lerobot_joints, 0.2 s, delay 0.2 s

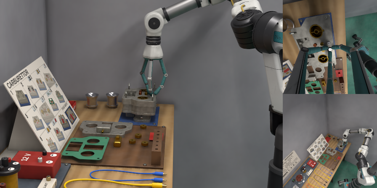R joints 60 131 -87 106 -75 65 45, 138 -639 104, 0 1 -100, -29 96 1, 14, tips 0 -13 199, 12 6 199, -11 7 199. Torso joints 392. Base. Camera 1109 966 644, -48 -83 -28, -87 49 2
{"j1.pos": 60.1, "j2.pos": 130.6, "j3.pos": -87.0, "j4.pos": 105.5, "j5.pos": -74.8, "j6.pos": 65.1, "j7.pos": 44.9, "grip.pos": 8, "thumb_x.pos": 0.0, "thumb_y.pos": -13.2, "thumb_z.pos": 199.2, "index_x.pos": 12.3, "index_y.pos": 6.4, "index_z.pos": 199.1, "middle_x.pos": -10.8, "middle_y.pos": 7.0, "middle_z.pos": 199.3, "t1.pos": 391.8, "forward.pos": 0.0, "left.pos": 0.0, "turn_left.pos": 0.0}

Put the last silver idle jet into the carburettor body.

{"j1.pos": 58.7, "j2.pos": 130.9, "j3.pos": -83.2, "j4.pos": 106.6, "j5.pos": -73.7, "j6.pos": 67.2, "j7.pos": 48.1, "grip.pos": 15, "thumb_x.pos": 0.0, "thumb_y.pos": -20.3, "thumb_z.pos": 199.2, "index_x.pos": 16.4, "index_y.pos": 9.3, "index_z.pos": 199.1, "middle_x.pos": -16.3, "middle_y.pos": 9.9, "middle_z.pos": 199.3, "t1.pos": 391.8, "forward.pos": 0.0, "left.pos": 0.0, "turn_left.pos": 0.0}
